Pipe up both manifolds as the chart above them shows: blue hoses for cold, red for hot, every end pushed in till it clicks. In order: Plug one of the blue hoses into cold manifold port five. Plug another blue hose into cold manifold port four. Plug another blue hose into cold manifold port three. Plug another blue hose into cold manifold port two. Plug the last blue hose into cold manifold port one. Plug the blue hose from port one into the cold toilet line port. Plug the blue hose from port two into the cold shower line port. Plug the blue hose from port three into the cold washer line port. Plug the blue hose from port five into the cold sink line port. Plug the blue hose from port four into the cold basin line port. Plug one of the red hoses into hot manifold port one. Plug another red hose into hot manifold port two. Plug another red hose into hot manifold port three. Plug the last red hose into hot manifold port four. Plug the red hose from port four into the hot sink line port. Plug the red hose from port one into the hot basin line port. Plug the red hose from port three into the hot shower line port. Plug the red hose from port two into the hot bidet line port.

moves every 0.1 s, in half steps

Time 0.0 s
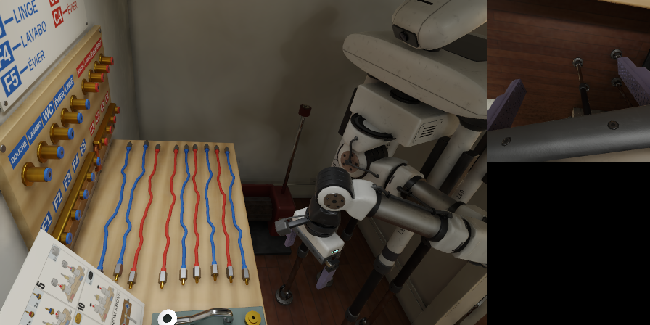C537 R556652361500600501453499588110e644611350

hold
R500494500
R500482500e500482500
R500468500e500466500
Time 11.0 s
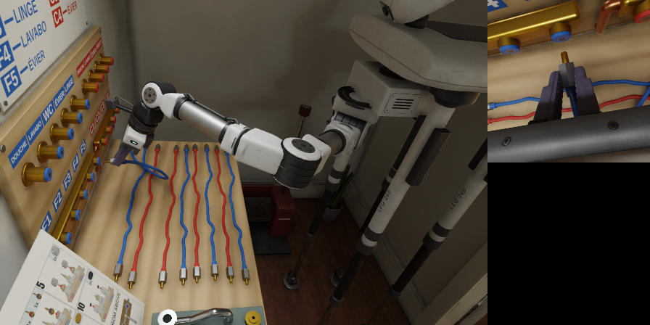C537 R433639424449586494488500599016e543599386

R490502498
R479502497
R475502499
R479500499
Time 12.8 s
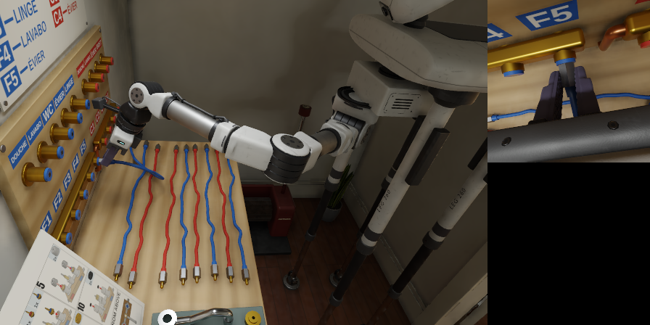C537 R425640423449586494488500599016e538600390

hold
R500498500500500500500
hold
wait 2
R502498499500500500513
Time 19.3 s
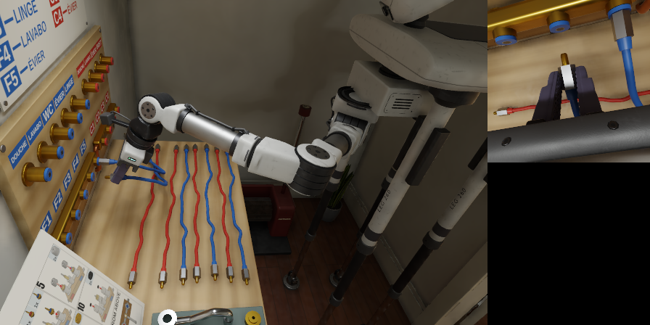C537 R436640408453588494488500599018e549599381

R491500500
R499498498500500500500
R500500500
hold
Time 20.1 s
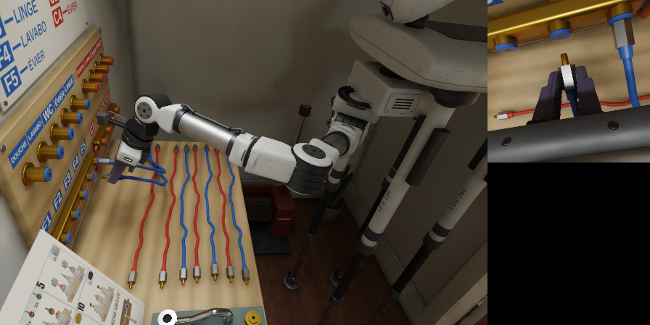C537 R435640408453588494488500599018e548599382

hold
hold
hold
hold
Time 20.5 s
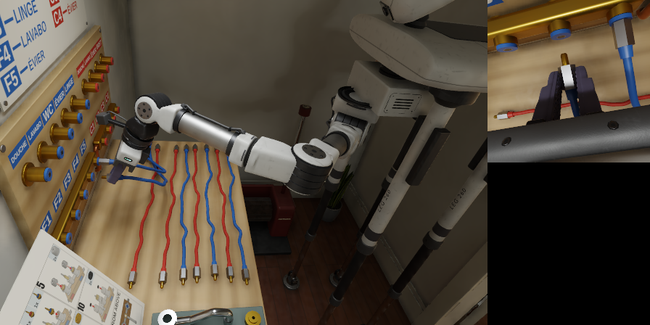C537 R435640408453588494488500599018e548599382

R488498499
R475498499
R473500500
R478502500
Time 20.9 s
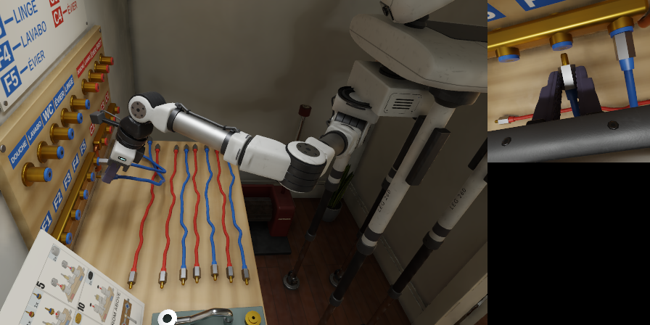C537 R431640407453588495488500599018e545600384

R481500498
R481500498
R481502498
R479502497
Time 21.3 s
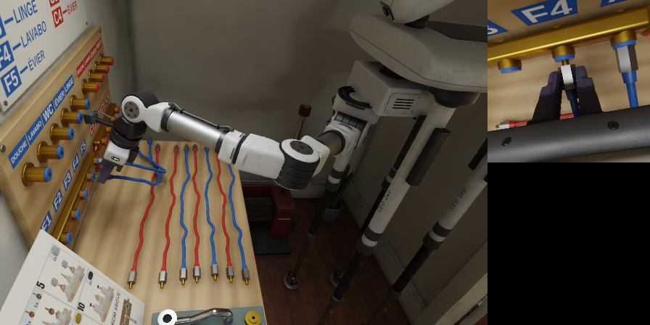C537 R428640407454588495488500599018e542600386

R479502497
R477504498
R481504498
hold
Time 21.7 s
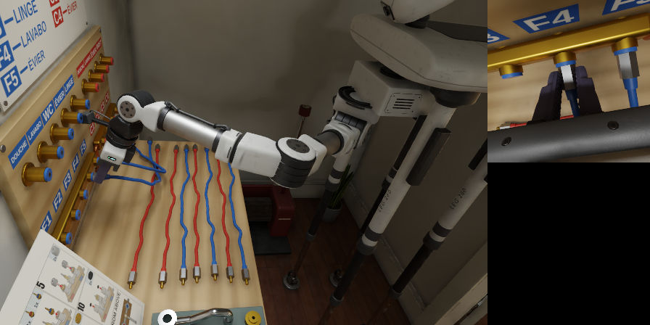C537 R427640407454589495488500599018e540601388

hold
R496500500e507492497
R503498501
R504498500
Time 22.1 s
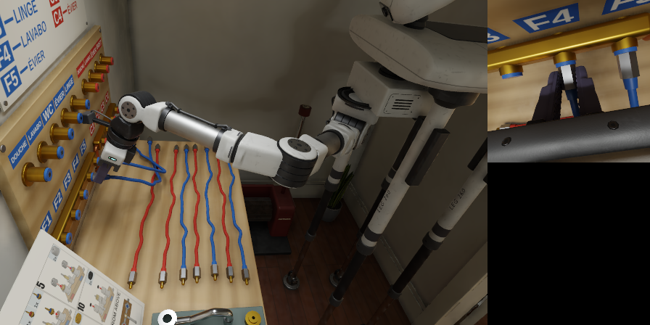C537 R427640407453588494488500599018e541600387

hold
hold
R501498502
hold
hold
hold
R500500500
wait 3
R500500500500500500511
hold
hold
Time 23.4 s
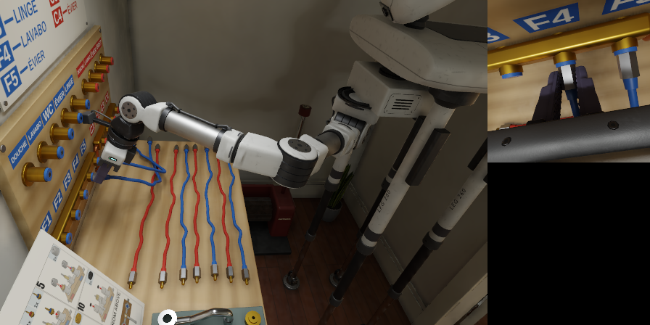C537 R427640407453588494488500599018e541600387

hold
hold
hold
R503496501
R514480502
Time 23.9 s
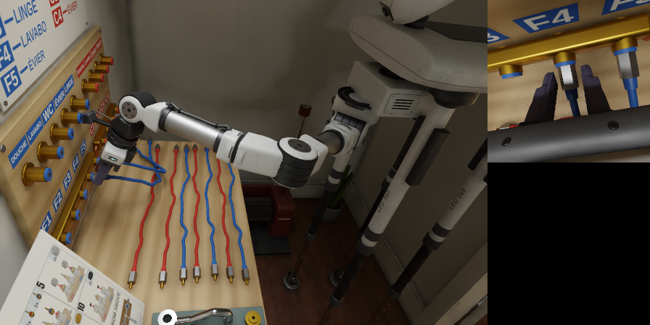C537 R427640407453588494488500599029e541600387

R529464499500498500500
R548458485500484500500
R565466473500466500500e550464474
R577480458500452500500e558460472
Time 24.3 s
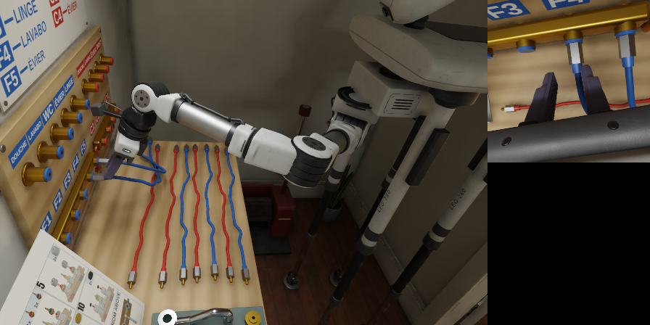C537 R436633404454588489476500597029e548594383

R586494452500444500500
R586506449500438500500
R586514447500438500500
R584522448502438499500e543484484
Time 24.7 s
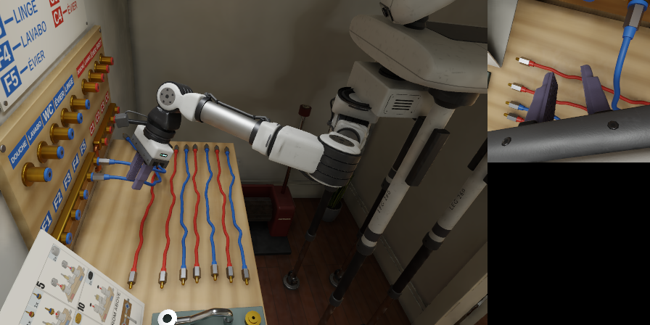C537 R454633394462588471439500579029e560589378

R583528451502438499500e538486486
R581530452502438499500e532490489
R579532453500438500500e530500488
R573540453500438500500e520506490
